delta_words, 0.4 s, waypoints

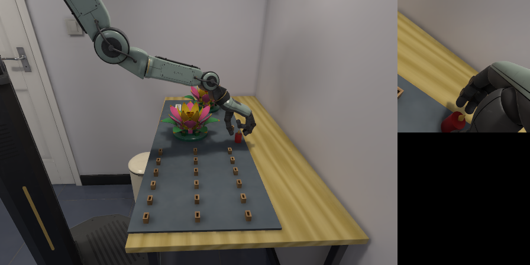R 172 448 853, 6 100 0, 100 -6 3, 39, tips 19 27 149, 31 85 150, 9 85 150, -13 49 80. Base. Camera 509, 0 47 88, 100 0 0

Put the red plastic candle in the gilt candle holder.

R down 15 away 1 tipaway 0 open 1t500500500i500499500r500500500 B500500500
